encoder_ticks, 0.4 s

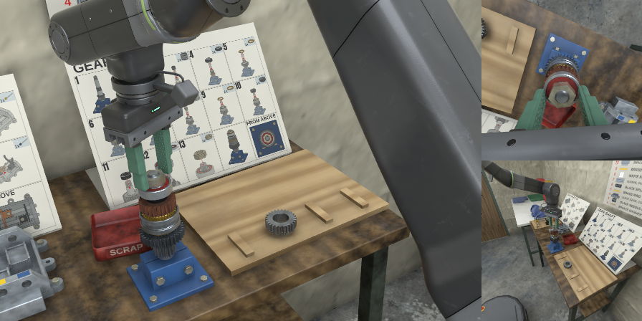R joints -14 49 59 0 71 -12, 678 86 203, 0 0 -100, -43 90 0, 42. Torso joints 512. Camera 4 316 614, 76 -42 -50, -52 -85 -6
1890,2611,2722,2048,2861,1917,42,512

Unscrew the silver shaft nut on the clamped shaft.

1889,2608,2727,2044,2856,2478,42,512
